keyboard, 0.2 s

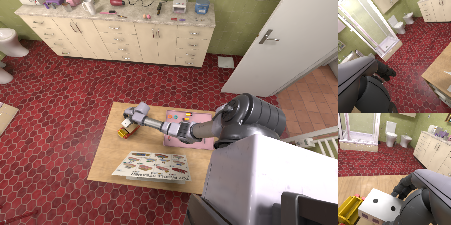R -300 852 332, -24 93 -28, -77 0 64, 45, tips 16 17 124, 23 77 125, 5 77 125, -12 43 56, -28 40 51. L -181 282 -306, 0 100 0, 93 0 -35, 96, tips 15 12 123, 26 -105 124, 5 -106 125, -16 -106 122, -40 -102 103. Base. Head -69 65. Camera 980, 0 91 42, 100 0 0

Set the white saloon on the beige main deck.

R> f13 x15
